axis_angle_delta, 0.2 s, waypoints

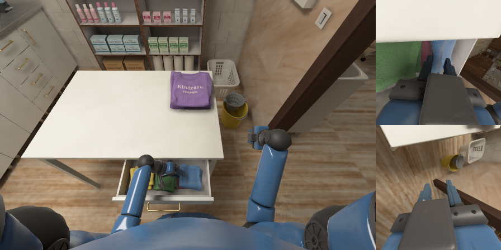R 486 -300 956, 56 0 -83, 83 0 56, 40. L 371 40 750, 0 -67 -74, 0 -74 67, 32. Base. Head 0 55. Camera 103 0 1598, 57 0 -82, 0 -100 0

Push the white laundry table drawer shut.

right position: 0.0 0.0 0.0
left position: 0.0 1.1 1.4; rotation: 0.92 -0.01 -0.40 0.4
base: 0.0 0.0 0.0
